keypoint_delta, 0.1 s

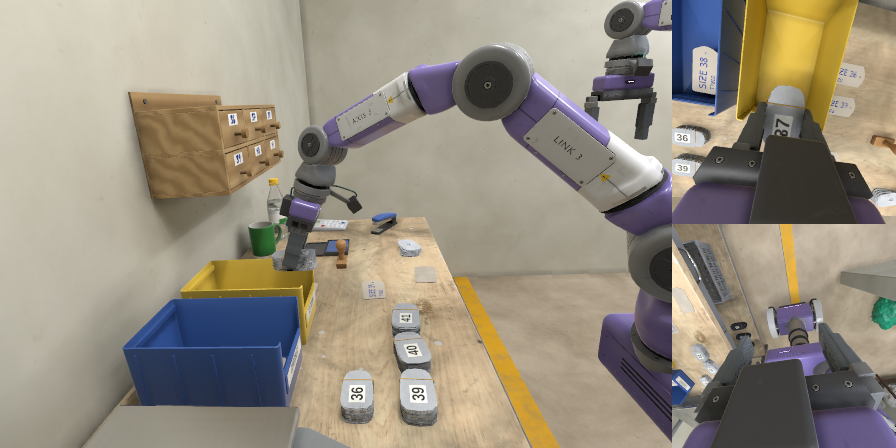R 597 105 856, 0 100 0, 100 0 -9, 94. L -105 280 719, -34 94 3, 9 0 100, 48. Camera 1320, -2 29 96, 100 7 0

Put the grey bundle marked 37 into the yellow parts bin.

L497503500500500495501500505
